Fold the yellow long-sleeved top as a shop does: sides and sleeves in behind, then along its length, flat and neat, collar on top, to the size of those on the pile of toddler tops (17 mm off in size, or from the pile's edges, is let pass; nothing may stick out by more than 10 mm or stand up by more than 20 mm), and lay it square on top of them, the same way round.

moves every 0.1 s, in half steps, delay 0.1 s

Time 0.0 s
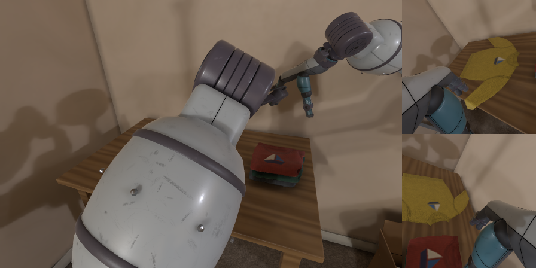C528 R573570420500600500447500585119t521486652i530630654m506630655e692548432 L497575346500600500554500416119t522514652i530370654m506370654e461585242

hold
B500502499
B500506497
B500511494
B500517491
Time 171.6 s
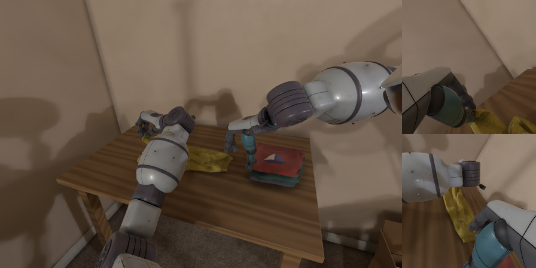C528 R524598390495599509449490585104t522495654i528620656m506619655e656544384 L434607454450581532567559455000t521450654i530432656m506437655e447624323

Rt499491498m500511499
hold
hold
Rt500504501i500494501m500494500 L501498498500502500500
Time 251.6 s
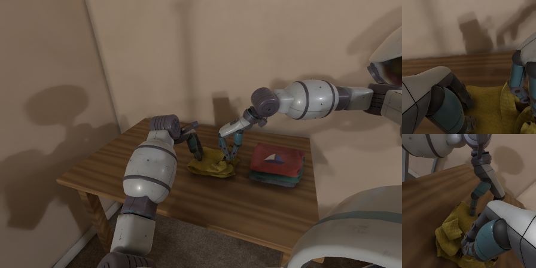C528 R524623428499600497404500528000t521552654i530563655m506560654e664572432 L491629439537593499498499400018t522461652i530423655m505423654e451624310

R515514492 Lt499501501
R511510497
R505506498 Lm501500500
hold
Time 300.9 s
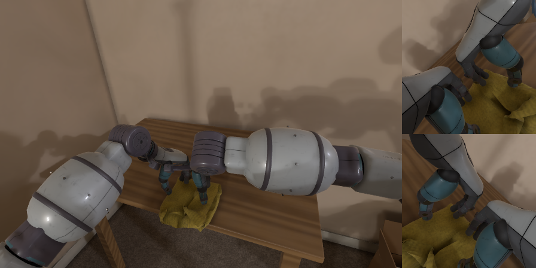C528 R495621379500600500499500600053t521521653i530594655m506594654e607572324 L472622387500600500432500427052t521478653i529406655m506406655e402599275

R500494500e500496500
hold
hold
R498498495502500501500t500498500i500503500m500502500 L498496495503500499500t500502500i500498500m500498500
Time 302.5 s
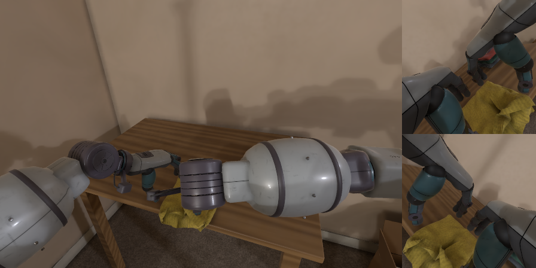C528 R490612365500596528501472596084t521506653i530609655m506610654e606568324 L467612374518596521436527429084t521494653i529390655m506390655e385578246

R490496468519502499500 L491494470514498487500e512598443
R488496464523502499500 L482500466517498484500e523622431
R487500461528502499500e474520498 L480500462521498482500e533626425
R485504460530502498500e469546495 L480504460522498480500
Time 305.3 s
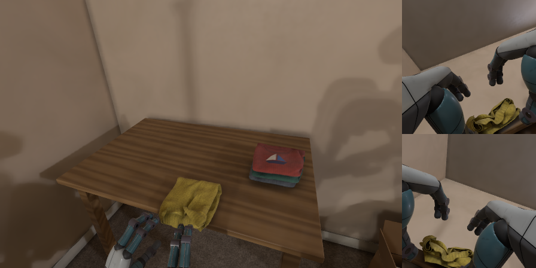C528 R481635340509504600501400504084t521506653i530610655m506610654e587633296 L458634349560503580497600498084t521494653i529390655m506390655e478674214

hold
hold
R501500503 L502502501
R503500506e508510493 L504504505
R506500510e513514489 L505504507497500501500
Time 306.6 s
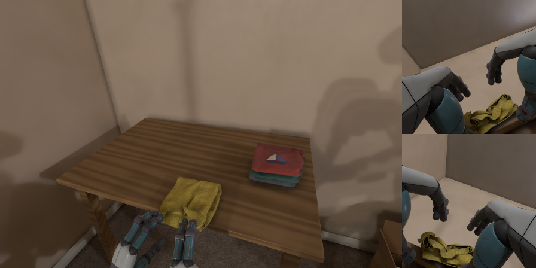C528 R484634345509504600501400504084t521506653i530610655m506610654e592639292 L461636353560504580498600497084t521494653i529390655m506390655e479675217

R506500510e508508493 L506502510
R506498510e508508493 L507502508
R506500510e508510493 L505502507
R506500510e506510492 L504502509
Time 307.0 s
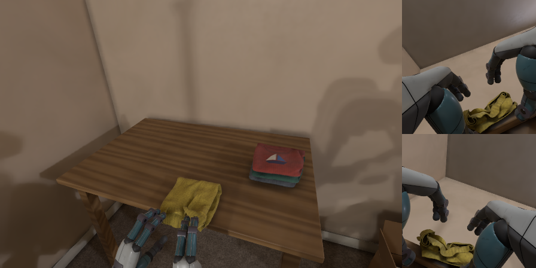C528 R485634347509504600501400504084t521506653i530610655m506610654e594641290 L462637355560504580498600497084t521494653i529390655m506390655e479675218

R503500511e507510490 L506502510
R503498511e507508490 L506502510
R506500510e506508492 L506502510
R506500510e506508492 L506500510
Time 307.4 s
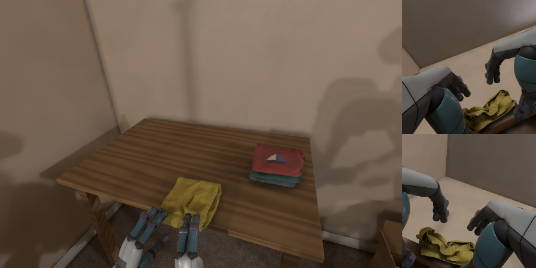C528 R486634349509504600501400504084t521506653i530610655m506610654e595643288 L463637357560504580498600497084t521494653i529390655m506390655e480675220

R506502510e507510490 L506500510
R506500510e506510492 L505500512
R504500509e505508491 L505500512
R504500509e505508491 L504500509
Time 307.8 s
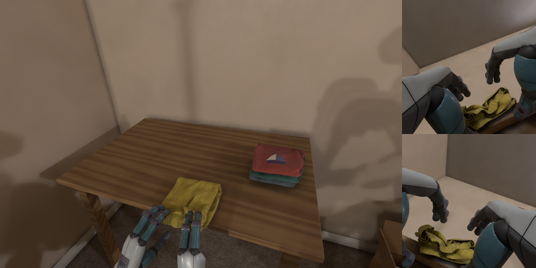C528 R487634351509504600501400504084t521506653i530610655m506610654e597645286 L465637359560504580498600497084t521494653i529390655m506390655e480675222

R504500509e505508491 L505498507
R504500509e505508491 L506500510
R504500509e504506493 L506500510
R504500509e503506495 L504500509
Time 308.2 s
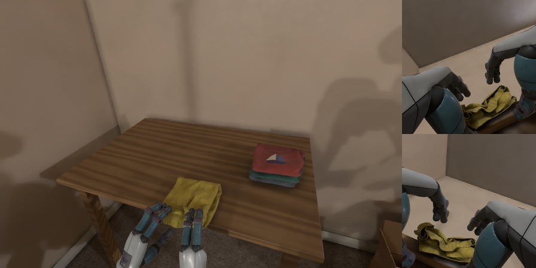C528 R488634353509504600501400504084t521506653i530610655m506610654e597646284 L466637361560504580498600497084t521494653i529390655m506390655e480675223

R504500509e505504496 L504500509
R504500509e505504496 L505500512
R504500509e505504496 L505500512
R504500509e504506493 L506500510
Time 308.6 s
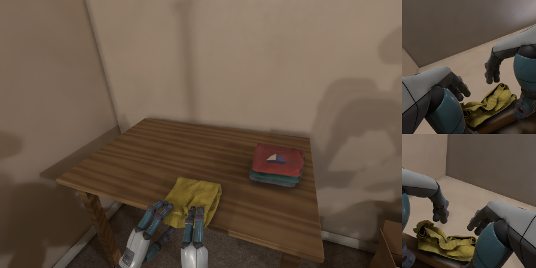C528 R489634355509504600501400504084t521506653i530610655m506610654e598647284 L467637364560504580498600497084t521494653i529390655m506390655e481675225

R504500509e501510489 L504500509
Re501510489 L503500506
hold
hold
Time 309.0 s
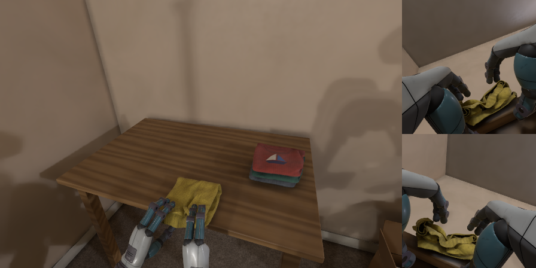C528 R490634357509504600501400504084t521506653i530610655m506610654e598649282 L468637365560504580498600497084t521494653i529390655m506390655e481675226

hold
R501500503503500499500t500504500i499498500m500498500 L501502503t500496500i500501500m500502500
R502500505t500507500i499495500m500495500 L503502506t500493500i500504500m500505500
R502500508t500507500i500495500 L503500506t500493500
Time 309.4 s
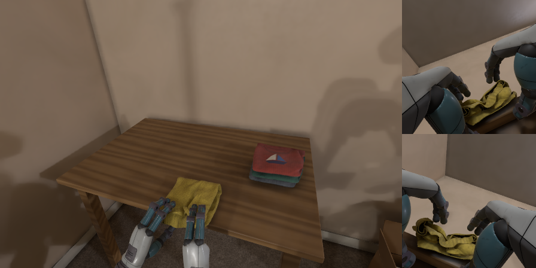C528 R490634357509503600500400503079t521509653i530608655m506608654e598649282 L468637366560504580498600497079t521491653i529391655m506392655e481675227

Rt500506500i500495500m500495500 L502500505t500495500i500504500m500505500
R503500504t500505500i500495500m500495500 L501500503t500495500i500504500m500505500
Rt500500501i500495500m500495500 L501498503i500504500m500505500
Ri500495500m500495500 Lt500496500i500504500m500505500
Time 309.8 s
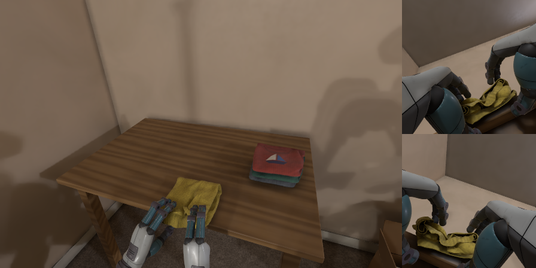C528 R490634358509503600500400503069t522512653i530601655m506601654e599649282 L468637367560504580498600497067t522484653i529397655m506398655e481675227

Ri500495500m500495500 Lt500497500i500504500m500505500
R500500504t500499500i500495500m500495500 Lt500496500i500504500m500505500
Rt500499500i500495500m500495500 Li500505500m500505500
R501500503i500495500m500495500 L501500498t500497500i500505500m500505500
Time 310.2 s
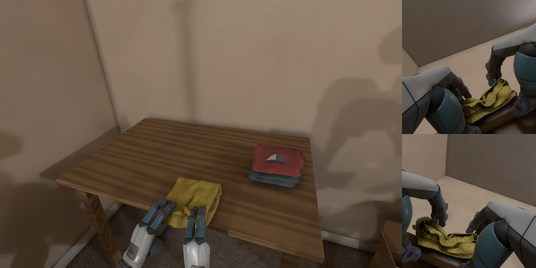C528 R490634358509503600500400503065t522510654i530595655m506595654e598649282 L468637367560504580498600497057t522480653i529402655m506404655e481675227

Ri500495500m500495500 L499498497t500497500i501505500m500505500
R500498500i500495500m500495500 L499496497t500496500i501506500m500505500
Rt499500500i500495500m499495500 L499494497i500506500m500505500
Ri500495500m499495500 L499494497t500502500i500506500m500505500
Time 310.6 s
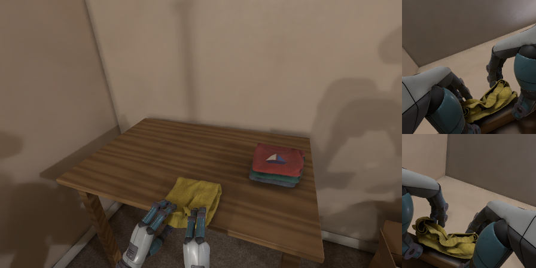C528 R490634358509503600500400503060t522509654i530589655m506589654e598648282 L468636366560504580498600497048t522478653i530409655m506410655e481675227

Ri500495500m500495500 L499496497i500506500m500505500
Ri500495500m500495500 L499496497i500506500m500505500
Ri500495500m500495500 Li500506500m500505500
Ri500495500m500495500 L500498500i500506500m500505500
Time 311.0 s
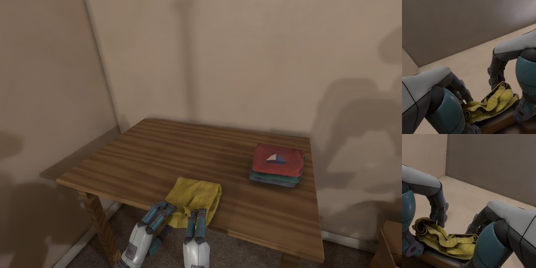C528 R490634358509503600500400503054t522508654i530583655m506583654e598648282 L468635366560504580498600497044t521480653i530416655m506417655e481675227

R500498500i500494500m500495500 L500498500i500506500m500505500
Ri500494500m500495500 L500496500i500506500m500505500
Ri500494500m500495500 Li500506500m500506500
Ri500494500m500495500 L500498500i500507500m500506500
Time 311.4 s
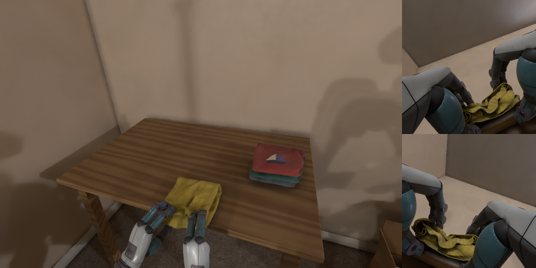C528 R490634358509503600500400503048t522508654i530576655m506577655e598648282 L468635366560504580498600497037t521480653i530424655m506423655e481675227

Ri500494500m500495500 L500498500i500507499m500506499
Ri500494500m500495500 Li500507499m500506499
Ri500494500m500495500 L500498500i500506500m500505500
Ri500493500m500495500 Li500505500m500504500
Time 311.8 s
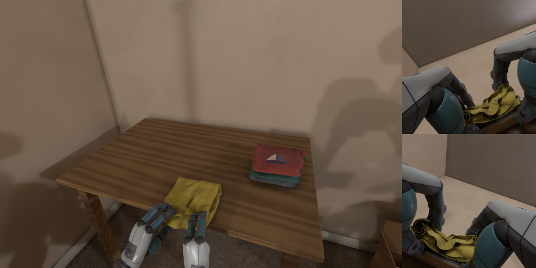C528 R490634358509503600500400503042t522508654i530569655m506571655e598648282 L468634366560504580498600497029t522480653i530431655m506430654e481675227

Ri500493500m500494500 L500498500i500505500m500505500
Ri500493499m500494500 Li500506499m500505500
Rm500494500 Li500506499m500505500
Rt500509500i500496499m500499499 Lm500505500
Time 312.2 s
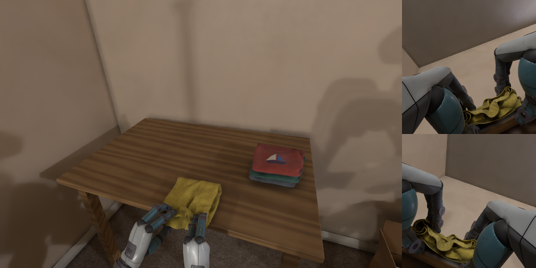C528 R490634358509503600500400503035t522508654i530561654m506564655e598648282 L468634366560504580498600497024t522481653i530438654m506435655e480675227

Rt500515499i500495498m500498498 Lt500490500m500501499
Rt500516499m500497498 Lt501483499i499505498m500503498
Rt500515499m500495499 Lt501476497i499509496m500505497
Rt500511499i500499500m501495499 Lt501475496i499510496m500507497
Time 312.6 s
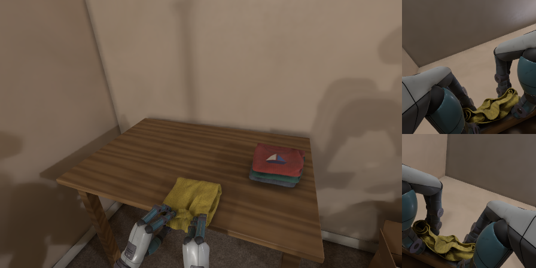C528 R490634358509503600500400503020t522518653i529555652m505562654e598649282 L468635366560504580498600497018t522478654i529442653m506437654e480675226

Rt500512499 Lt501475496m501507498
Rt500513499i500499500m500497499 Lt501475495m501507498
Rt500515499i500497499m500497499 Lt501474495
Rt500516498i500496498
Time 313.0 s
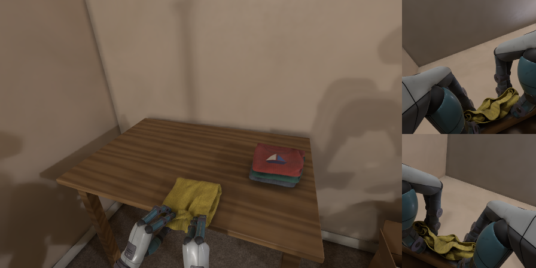C528 R490634358509503600500400503018t522519653i530556653m506560654e598649282 L468635365560504580497600496015t522477654i529445652m506440654e480675226

Rt500517498 Lt501473495
Rt500518497i499496498m500497498
Rt500519497i499495498m500496498
Rt500520497 Lt501472494
Rt501520497i500494498
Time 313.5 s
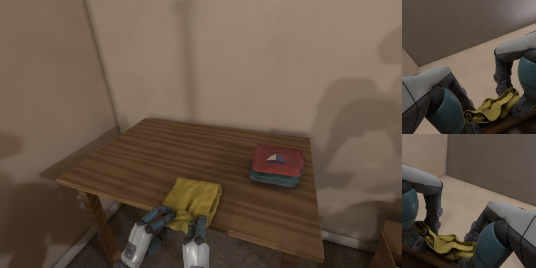C528 R490634358509504600500400504017t522520653i529556653m505559654e598649282 L468635365560505580497600496015t522477654i529445652m506440655e480675226

Rt501522496i500494497m501496498
hold
hold
hold
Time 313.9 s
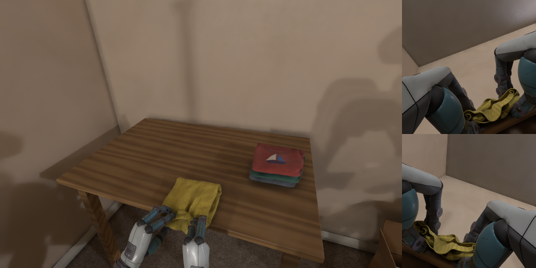C528 R490634358509504600500400504016t522521653i530555652m506559654e598649282 L468635365560505580497600496015t522477654i529445652m506440655e480675226

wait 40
R501494498 L501496498
R499494497 L500496496
R498494495 L499494493
R498494492 L498494490
R498494490e499506493 L497494489
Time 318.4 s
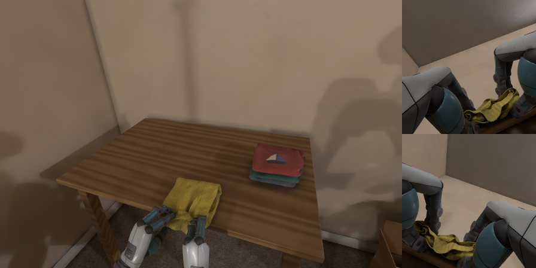C528 R490635357509503600500400503016t522521653i530555652m506559654e598649282 L468635365560504580498600497011t522473654i529445652m506440655e481675226

R498494490i499495498e499512486 L498502492
R498494492e499508488 L498502495i500509496
L499502497
Rt500510498i499494497m500498499
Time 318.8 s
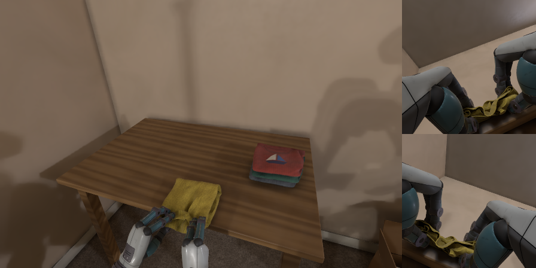C528 R489633356509503600500400503007t523530652i530557653m506558653e598650280 L467634363560504580498600497006t522467653i530442653m506441654e481675225

Rt500505500i499497499m500499500
Rt499504500i500499500m500500501
hold
Ri500497499
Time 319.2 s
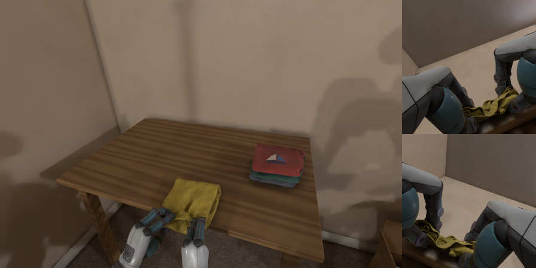C528 R489634356509503600500400503009t522529653i530558653m506558654e598650280 L467634363560504580498600497005t522467653i530441653m506441654e481675225

Rm500499499
Rt500506499
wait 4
R500496500496500503500 L500496500498498499500
R502490501493500505500 L499490502494498499500
R501480503488500505500 L499480502487500502500e461494479
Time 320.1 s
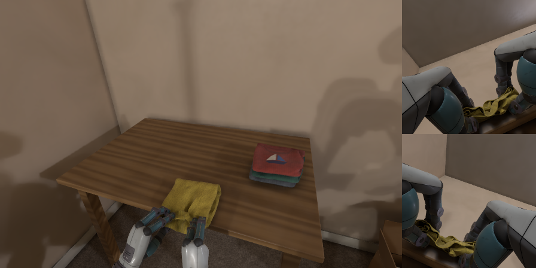C528 R489633356509506599502400505009t522529653i530557653m506559654e598651279 L467633364560505580498600495005t522467653i530442653m506441654e480675224

R502472505486500506500 L501472503484500505500e435488470
R502464505480500508500 L503466504482500508500e426482469
R503462506477500508500 L503462506479500509500
R504460509477500508500e497488514 L502460508477500508500
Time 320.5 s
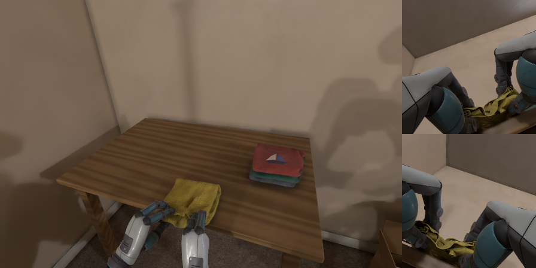C528 R490626357508520598507402519009t522529653i530557653m506558654e597651279 L467627365559519578493598481005t522467653i530442653m506441654e465671218

R504460509477500508500e500474534 L503460511477500508500
R505460512476500510500e501464541 L502460513476498510500
R504464514476500510500t500508498i500496498e499462540 L504460514476498510500
R505462516477500508500t500510498i500495498m500498499e498460542 L506460514479500509500
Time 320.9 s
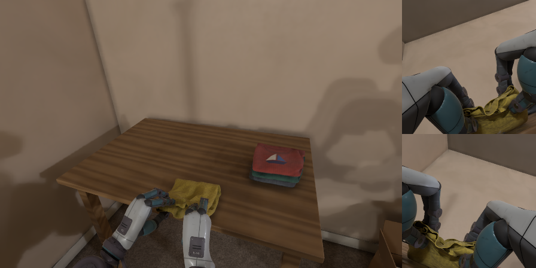C528 R491619360506537593514408536009t522529653i530557653m506558654e597644286 L468620367557537573487592464005t522467653i530442653m506442654e443662215

R505464516477500508500t500511498i499494498e499462540 L506464514479500509500
R505468516480500508500t501512497i499493497m500497498e496466532 L505468516480500508500
R504474514483500507500t501510498i499494498m500498499e496472525 L506470514483500507500
R503480511486500504500t500506499i500499500m501500500e498476521 L506480510488500505500
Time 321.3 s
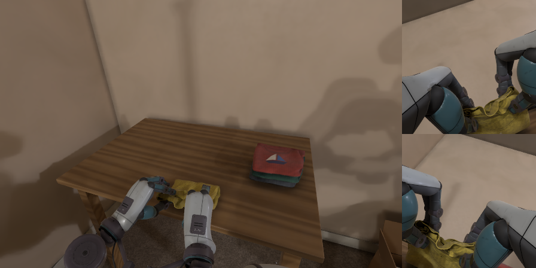C528 R492613363503550586519415549007t522529653i529555652m506557653e597637294 L469613370555550566481585451005t522467653i530442653m506442654e420646218

R503488506492500502500t500505499m500501500e501480519 L503488506494498503500
R503494504496500503500e501488512 L501494503496500503500
hold
L500498500500500500500
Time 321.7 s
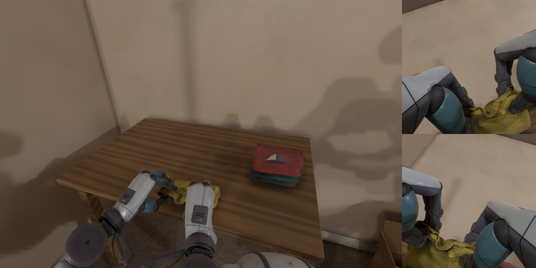C528 R492612364502554584520417552009t521528653i529556653m506559653e597634296 L470612371554554565480583448005t522467653i530442653m506442654e414640219

L500500500
hold
hold
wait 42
R501496503497500501500e501490507 L501496503497500501500
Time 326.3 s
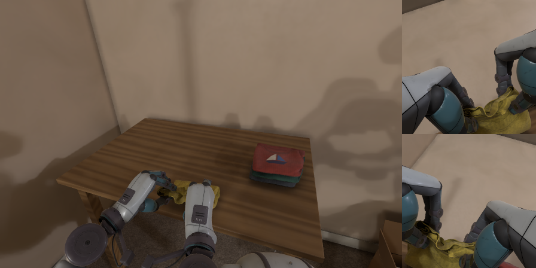C528 R492611364502554584520417552009t521528653i529556653m506559653e597634296 L470612371554554565480583448005t522467653i530442653m506442654e415641218

R502494505495500502500e502480517 L502494505495500502500
R503488506492500502500t501507499e503476520 L502488508492500502500
R504486509489500503500t501506499e501476519 L503484511488500505500
R505478516486500506500e502464526 L505476516486500506500
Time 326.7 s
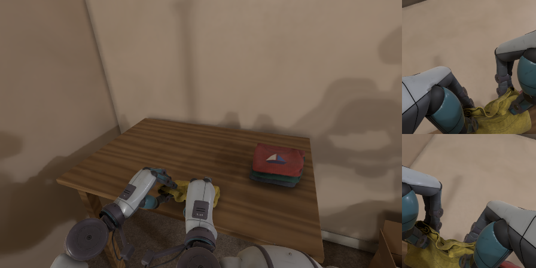C528 R492610365501558581522420557009t521528653i529556653m506559653e597630300 L470610373553558561479579443005t522467653i530442653m506442654e406631221

R508476520480500508500e503456533 L508476518483500507500e425386535
R510472524477502508500t500507499e504452534 L508472523479500509500e426374545
R511472526476500507500t501508499i500497499m501498500e505450532 L511470526476500510500e439376554
R512472529476500507500t501510498e508450532 L510472528476500510500e455388558
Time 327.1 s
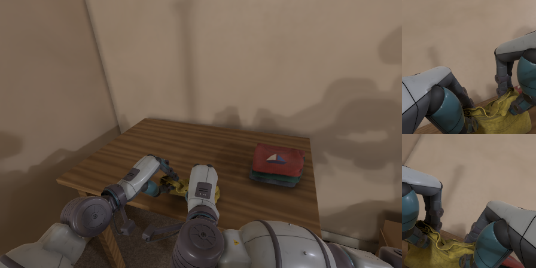C528 R494605370498570571526431568008t521529653i530556653m506558653e598620307 L472605377550570551474568432005t522467653i530442653m506442654e392606230

R512476529476500510500t501512498i500495498m500498499e509450530 L511474531476500510500
R511478531476500510500t501513497m500498498e510450528 L511478531476500510500
R511478531477500508500t501514497i499493497m500497498e512452524 L511478531477498508500
R511484526480500508500e510460519 L506484526480498508500e492426548
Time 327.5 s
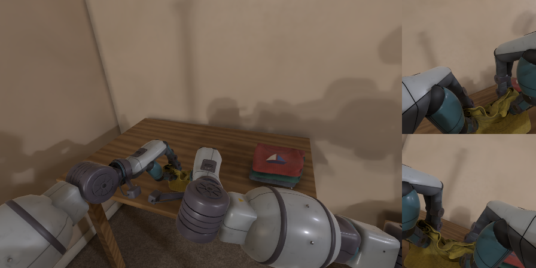C528 R496600376493581558530446578006t521530653i530556653m506557652e600609313 L474601383544581538470553421005t522467653i530442653m506442654e386582244

R509488521483500507500e509468514 L503486520486500506500e502474539
R506490519486500506500e509474514 L504490518488500505500e511508535
R504490518486500504500t501513498i500495498m500499500e509472514 L505490521488500505500e516528538
R508488523486500506500t501510498i500496498e511468513 L507488522486500506500e524546549
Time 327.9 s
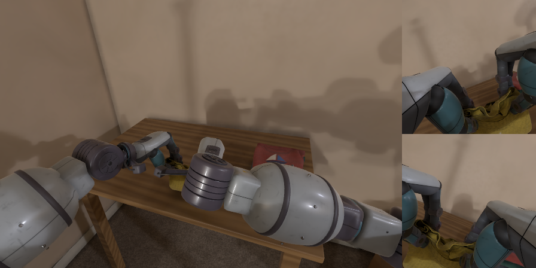C528 R497598380490587549533456584006t521530653i529556653m506557652e602603316 L475599387541586529468544416005t522467653i530442653m506442654e387582252

R509488525483500507500t501512498i500495498e513464514 L507486524483500507500e532552558
R512486529480498508500t501514497i499494498e515460515 L510486528480500508500e542554570
R513484532477498508500t502515497m500498499e517454516 L513484532477500508500e547544582
R515482535476500510500e517450516 L515484535476500510500
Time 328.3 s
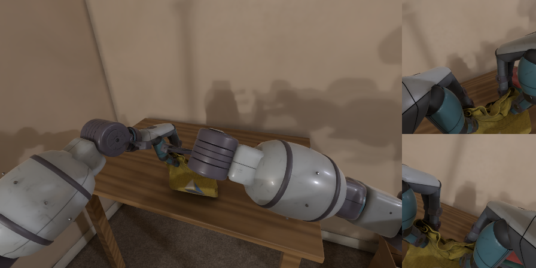C528 R499596385485592536534471589006t521530653i529556653m506557653e605594319 L477596392537592516466529411005t522467653i530442653m506442654e396593267

R517484536476500512500i500493497e518450514 L515484535476500512500
R518484534476500512500e518448514 L515482535476500510500
R517482532476500510500e516448513 L516482534476500510500
R516476529477500508500e514444512 L516476529477500508500
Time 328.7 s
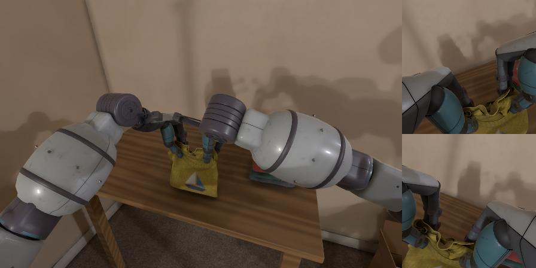C528 R503593392478596519536490593006t521530653i529556653m506557653e608583322 L480593399530595499464510407005t522467653i530442653m506442654e406593285

R516468525480500508500e515440510 L515468526479500509500
R522454518483500507500e519428510 L518454521484500509500
R526438514483500507500e523424508 L526438516485500508500
R530432512485502508500e518440505 L530434512485502508500
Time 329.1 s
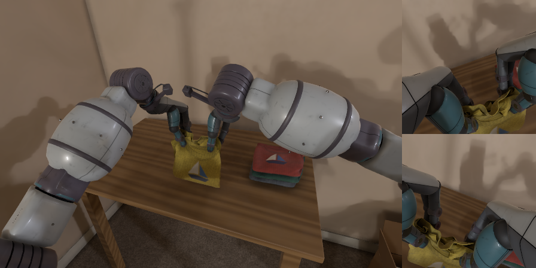C528 R507583396473596505537505593006t521530653i529556653m506557653e612568324 L484583404525596485464495407005t522467653i530442653m506442654e416588300

R532440508486502506500e512460502 L534440509486502506500
R537458506486502506500t501511498i500495498e521470500 L538456509487502507500
R541472504488502505500t501506498i500498499m500501500e535464498 L542472506488502505500
R551484502488502505500t501504499i500499500e546472495 L550482504490504506500
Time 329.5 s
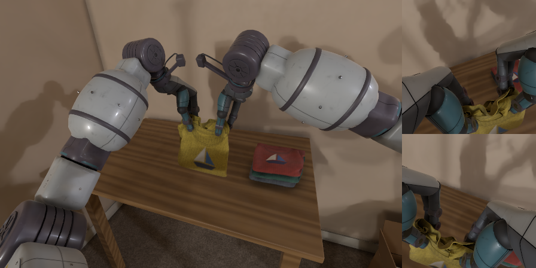C528 R514573397469595496538516591006t521530653i530557653m506557653e617560324 L492573405520595475463484408005t522467653i530442653m506442654e426581311

R557486499491502504500e553468494 L556488501490504506500
R563488493491504504500t500506499i500497499e562472490 L565488496491502504500
R568492491491504504500e560486489 L569492494491502504500
R571494490491502504500t500505499i499497499e561486487 L569492494491504504500
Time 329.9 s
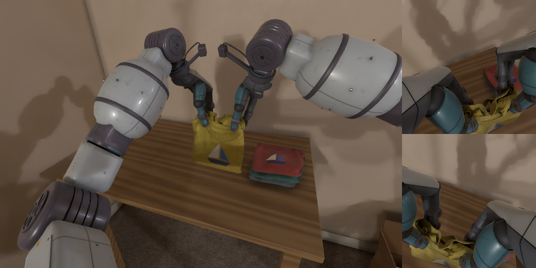C528 R527571396466594491539523589008t522530653i530558653m506558653e629555322 L505571404516593468462476411005t522467653i530442653m506442653e435578319

R571496490489502503500e566478483 L570496492491504504500
R567496488491502504500e561486483 L568498491492504502500
R565498489491502504500t501507499i500496499m501499500e552502483 L566498492492502502500e530478520
R562502490491502504500t500505499i500497499e547510484 L563500493491502504500e526470519
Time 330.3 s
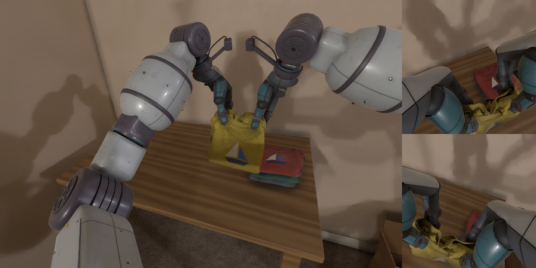C528 R542570393463592486540530587008t521530653i529558653m506558653e642553319 L520570402513591462460469413005t522467653i530442653m506442654e444575325

R562502490491502504500e545510483 L562500495491502504500e534478521
R562504490491502504500e545512483 L563504493492502502500e533480520
R562506490491502504500i500497499e543512482 L564506491494502503500e526472516
R558508488492502502500 L559506491494502503500e530478516
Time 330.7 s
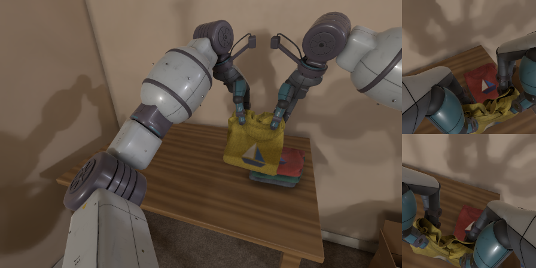C528 R555571391459589480541537584008t521530653i529558653m507558653e653556315 L533571400510589456460463416005t522467653i530442653m506442653e450570329

R554506488492502502500 L555506491494502503500
R548506491 L547506493495502502500
R537506495495500502500 L537506495495502502500
R525504495 L525506495
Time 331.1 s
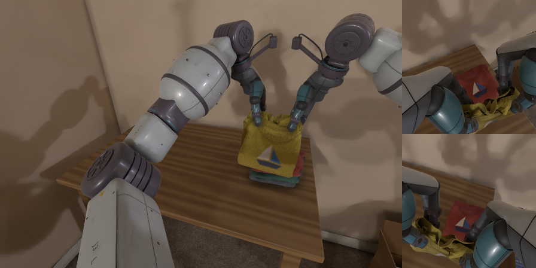C528 R565572389458588478541540582008t521530653i530558653m507558653e659558312 L542572399507588453460459418005t522467653i530442653m506442653e456568332

R518504496497500501500 L518504496
R509502496
L503500499
hold
